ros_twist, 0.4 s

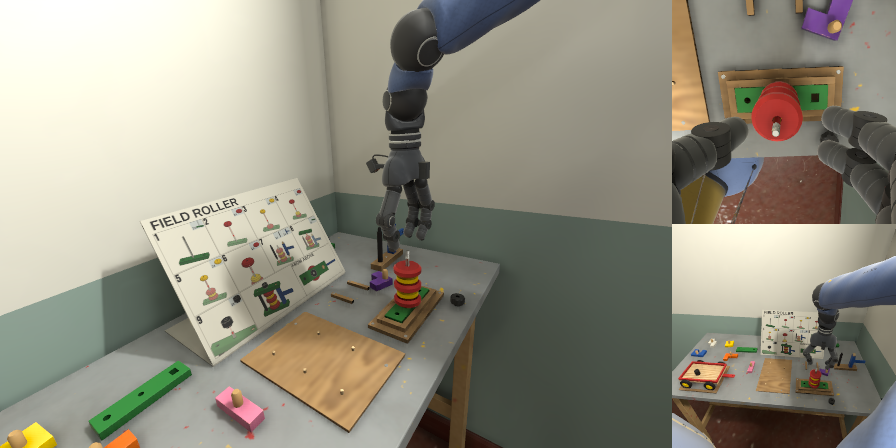R 692 18 179, 0 0 -100, 56 -83 0, 58, tips 0 -41 176, 15 39 178, -15 39 178. Base. Camera 124 276 423, 93 -19 -32, -22 -97 -7

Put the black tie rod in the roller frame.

twist: {linear: {x: 0.121, y: -0.011, z: 0.008}, angular: {x: 0.01, y: 0.02, z: -1.37}}
gripper: {position: 0.059}
thumb: {thumb_x: 0.000, thumb_y: 0.000, thumb_z: 0.000}
index: {index_x: 0.000, index_y: 0.000, index_z: 0.000}
middle: {middle_x: 0.000, middle_y: 0.000, middle_z: 0.000}
cmd_vel: {linear: {x: 0.000, y: 0.000}, angular: {z: 0.000}}
